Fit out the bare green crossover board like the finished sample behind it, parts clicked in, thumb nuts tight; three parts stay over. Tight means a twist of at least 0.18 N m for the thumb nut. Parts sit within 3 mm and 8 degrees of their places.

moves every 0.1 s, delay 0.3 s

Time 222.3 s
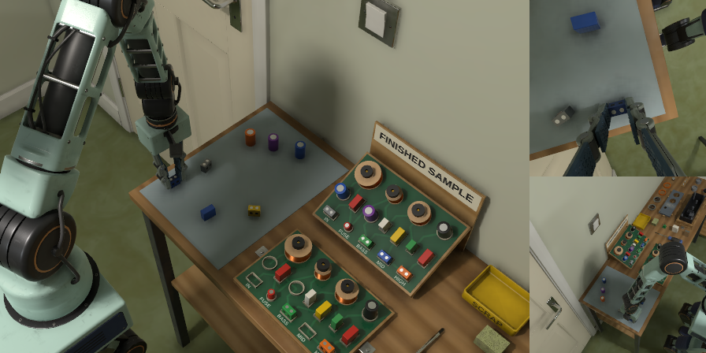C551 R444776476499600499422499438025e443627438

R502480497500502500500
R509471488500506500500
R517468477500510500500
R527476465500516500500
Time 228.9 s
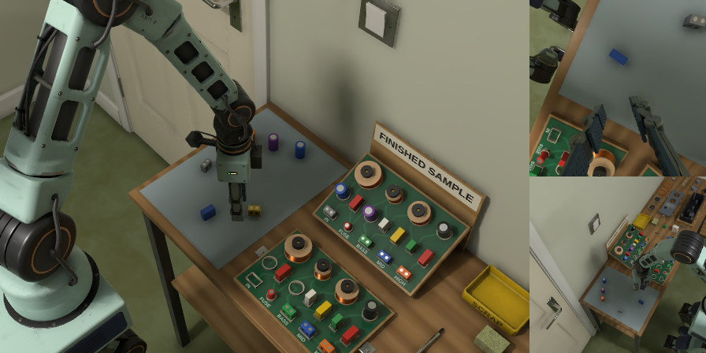C551 R480764451499600499511501599040e444618426

R473502553500519500500
R476503546500517500500
R483505532501512500500
R492507516501506500500
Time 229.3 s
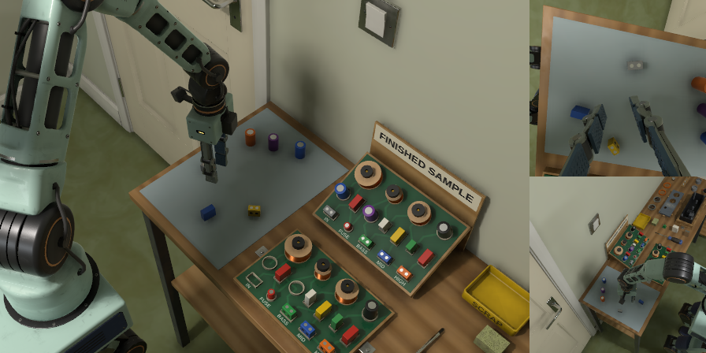C551 R468765476500600499540501592040e431623439

R497505506
R499502502
hold
hold
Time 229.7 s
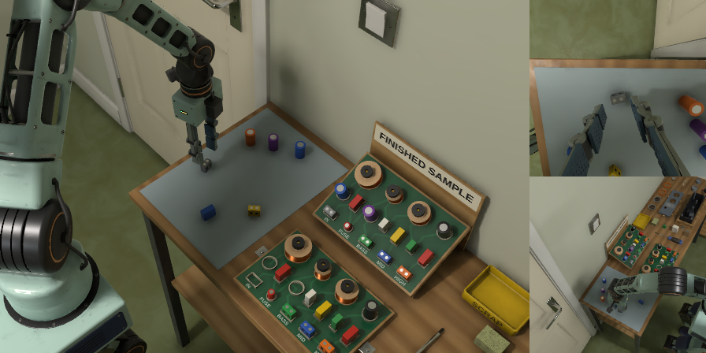C551 R462767488500600499554501584040e423630447

hold
R500506499
R500512499
R500517500
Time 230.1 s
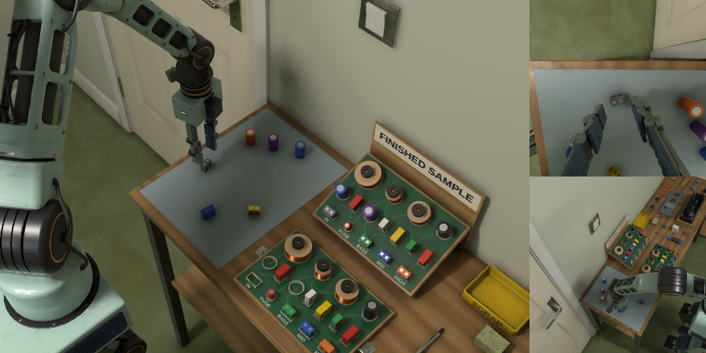C551 R462767488500600499554501584040e423630447

R500518500
R500514500
R500509500501500499460
R500505500
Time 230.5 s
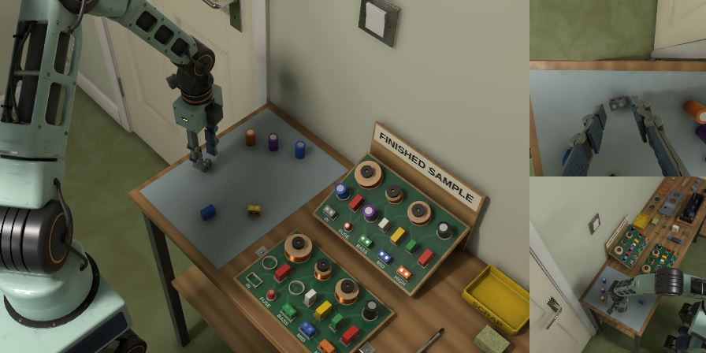C551 R462773488500600499554501584040e425633449

R500502500500500500500
hold
hold
hold
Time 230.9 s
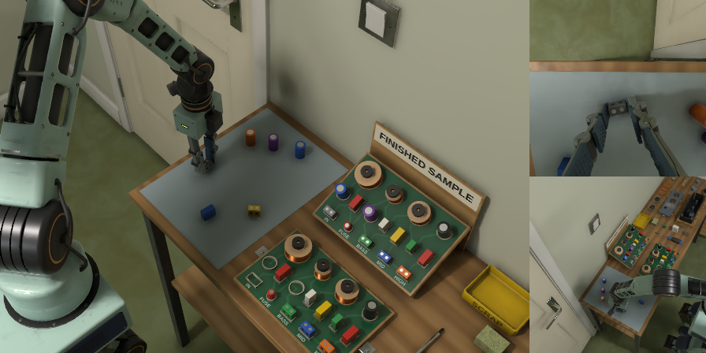C551 R462776488500600500554500584026e426635450

R500498499
R500489498
R502479495500498500500
R506472483500491500500
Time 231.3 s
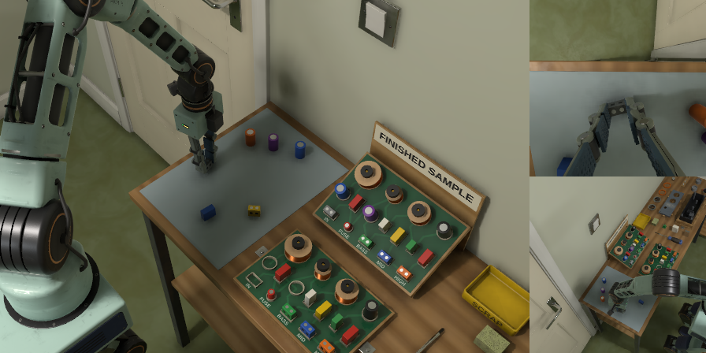C551 R462776488500600500554500584025e426635451

R512472469500484500500
R518482454500478500500
R521494444499473501500
R523500440499471501500
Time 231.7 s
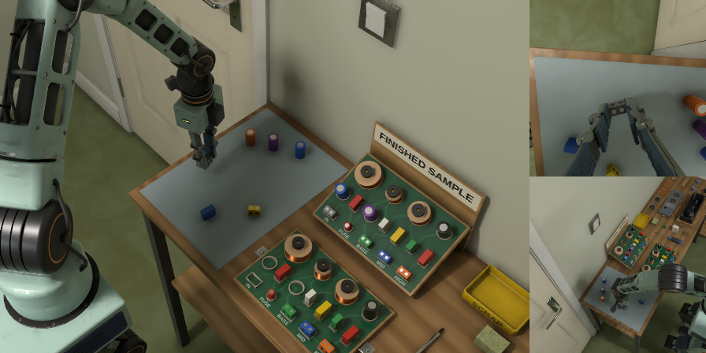C551 R464767482501600500545499589025e425629446

R524500439499471500500
R524500438499470500500
R523500440499470500500
R523500440499470500500
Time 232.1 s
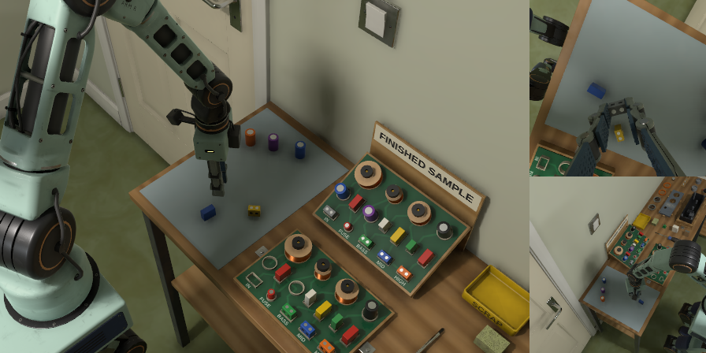C551 R473764458500600501506499600025e436619431

R522501440499471500500
R521504443499472500500
R520509449499475500500
R514514466500484500500
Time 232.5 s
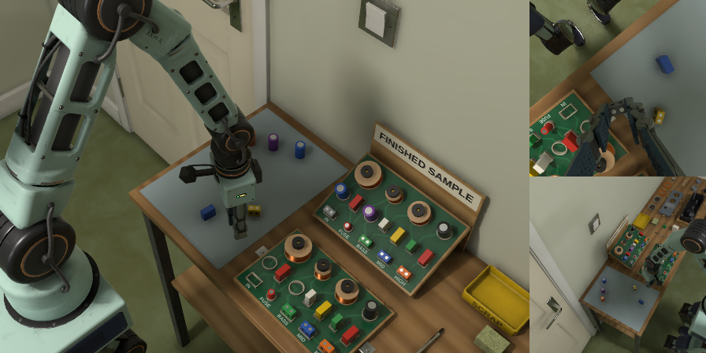C551 R482764431500600501462499592025e449614414

R507516482500491500500
R502510493499496499500
hold
hold
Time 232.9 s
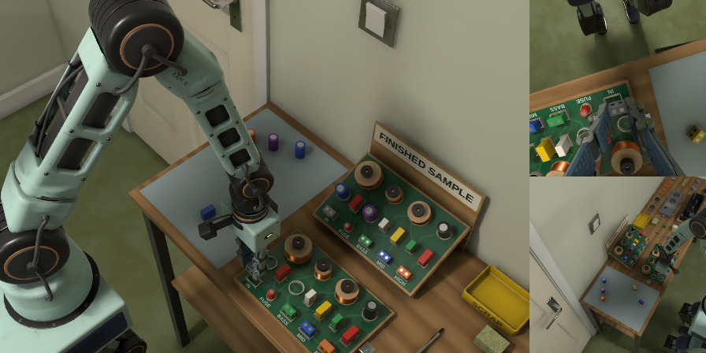C551 R489768413499600501435498576025e460615400

hold
hold
R500502500
R500503500
R500505500
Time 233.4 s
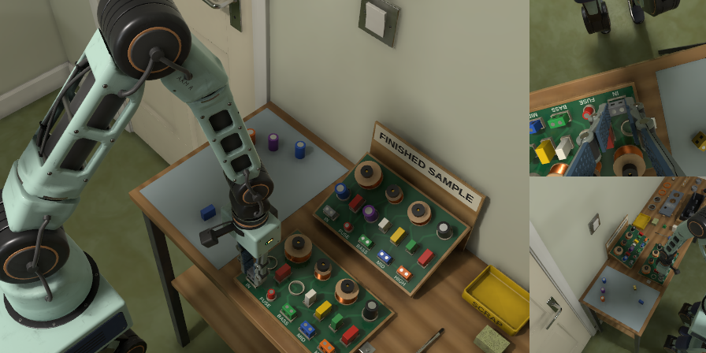C551 R489770412500600500434500575025e462617401

R500505500
R500506500
R500506500
R500506500
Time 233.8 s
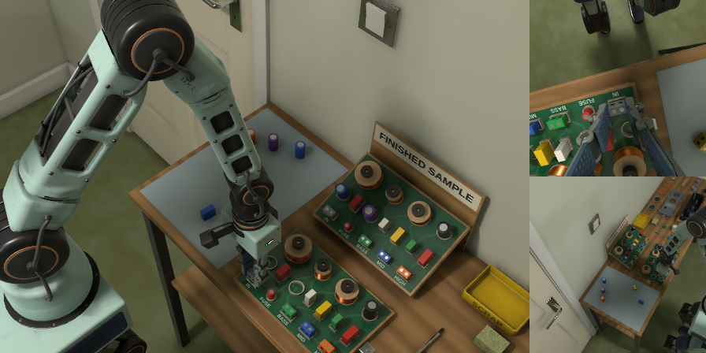C551 R489771412500600500434500575025e464618401

R500507499
R500510500
R501501500
hold
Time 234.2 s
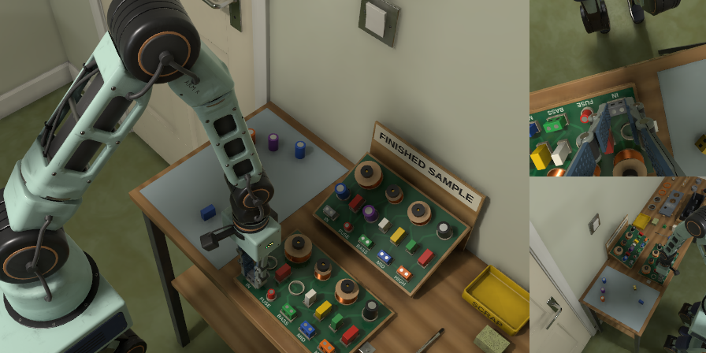C551 R489773412500600501434499575025e465619401

hold
hold
hold
hold
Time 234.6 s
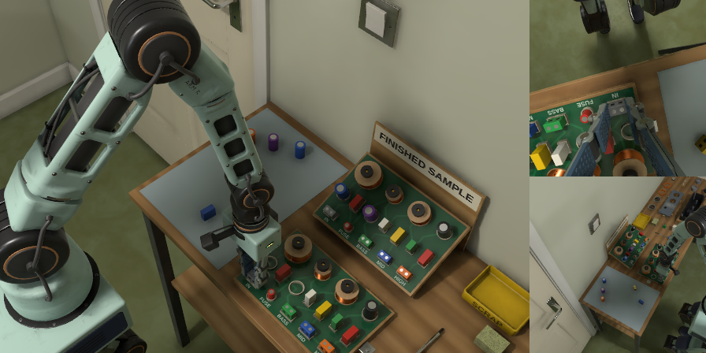C551 R489773412500600500434499575025e465619401

R500500500500500500500
hold
hold
hold
R500500500500500500510
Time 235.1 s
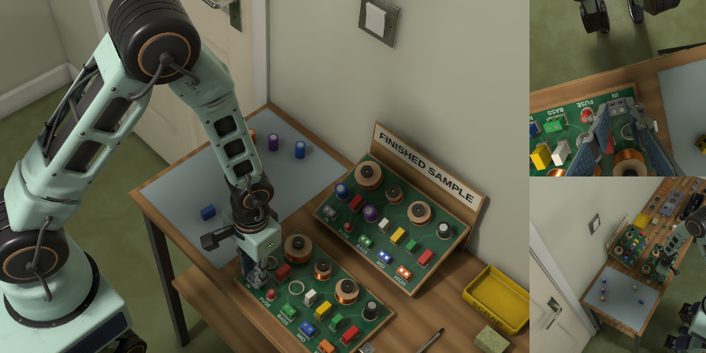C551 R489773412500600501434499575025e465619401

R500500500500500500506
hold
hold
hold
R500495500
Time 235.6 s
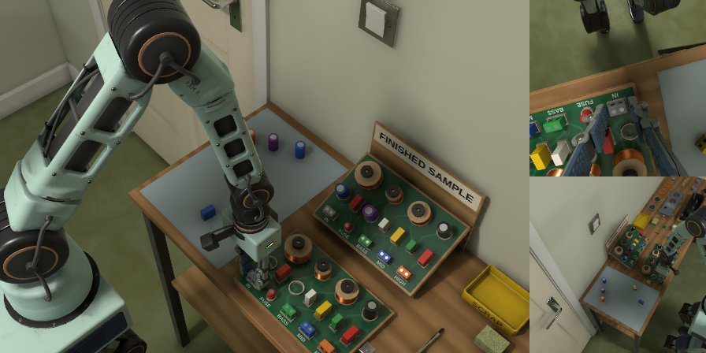C551 R489773412500600501434499575031e465619401

R500488500
R500484502
R501485506500500500508
R502490520
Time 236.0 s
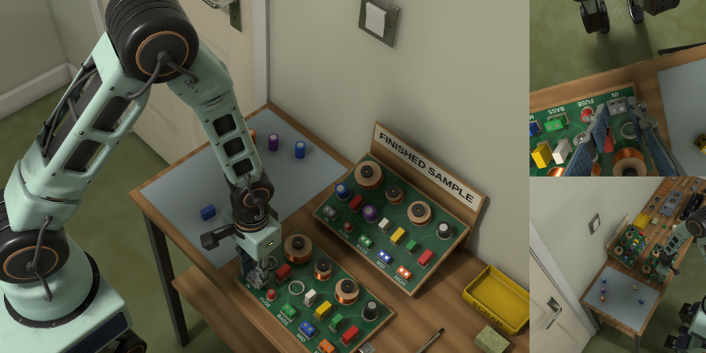C551 R489771412500600501434499575031e464618401

R504496537
R506500551
R506500557
R506500559
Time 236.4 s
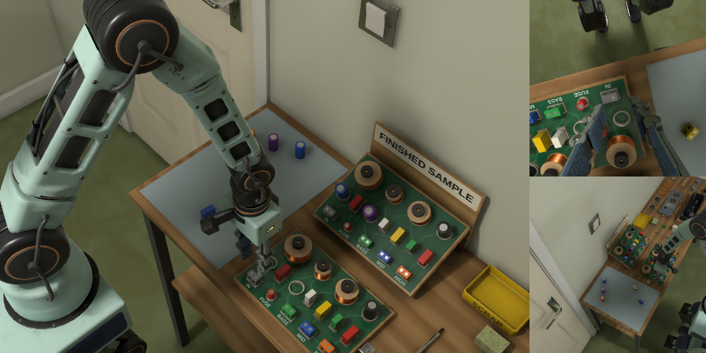C551 R490766418500600501434499575039e459615401

R506500562500500500500
R506500561
R507500562
R507500561
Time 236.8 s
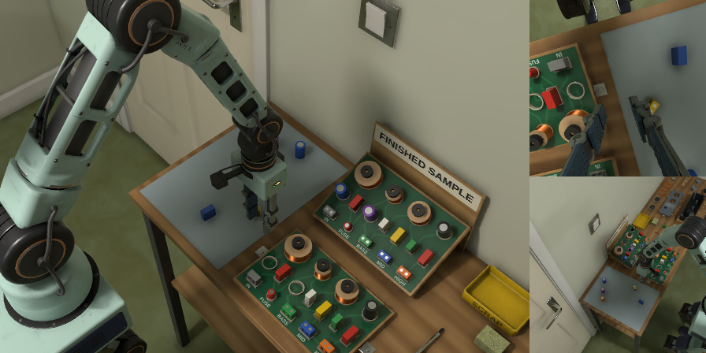C551 R493766443499600500434500575039e457619415

R506500560
R506500561
R506501560
R506501557
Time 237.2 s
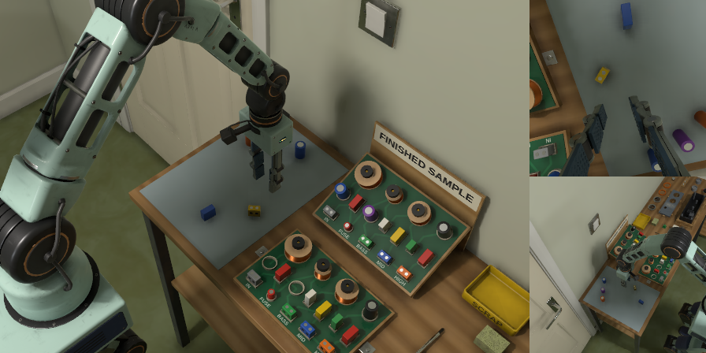C551 R497766470499600499434500575039e456628428

R506501552
R504502536
R503503521
R501502508
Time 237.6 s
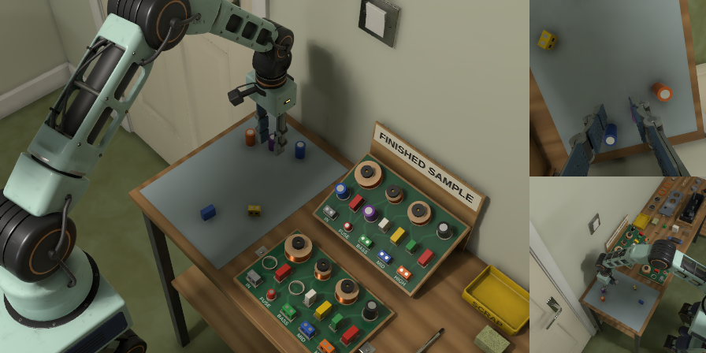C551 R500766495499600499434500575039e456640441

hold
R500500500
hold
hold
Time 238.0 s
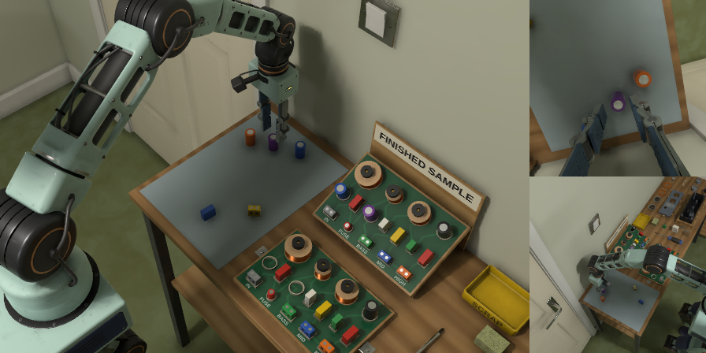C551 R501767503499600499434500575039e457648446

R500503500
R500508500
R500512501
R500514500
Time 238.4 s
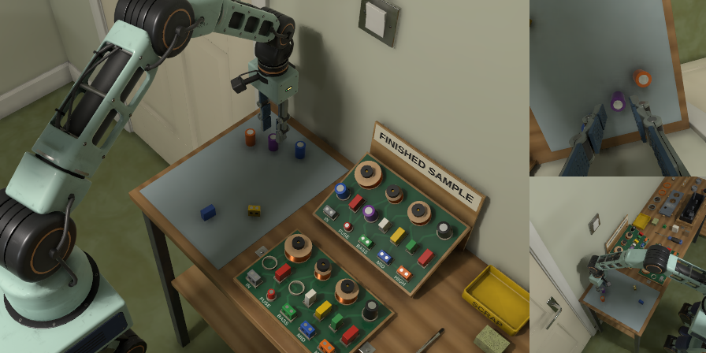C551 R501767503500600500434500575039e457648445

R500512500
R500509500500500500461
R500505500
hold
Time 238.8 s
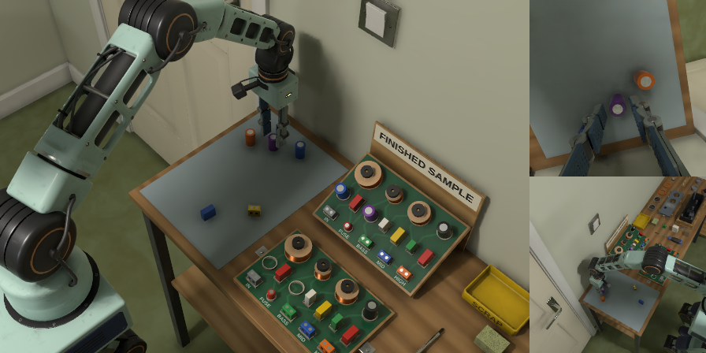C551 R501772503499600500434500575039e457650447

hold
hold
hold
hold
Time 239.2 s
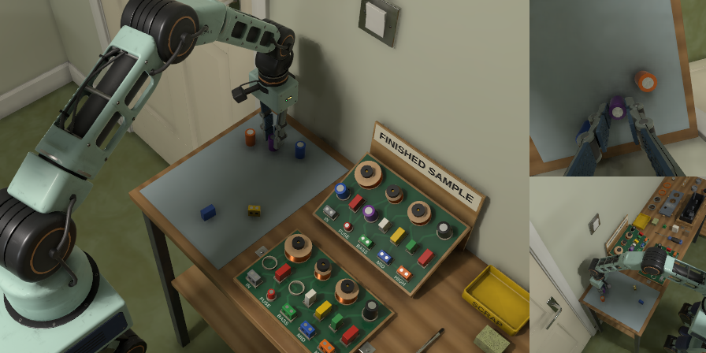C551 R501774503499600500434500575024e458652447

R500493500
R501483498
R502472489
R503465477
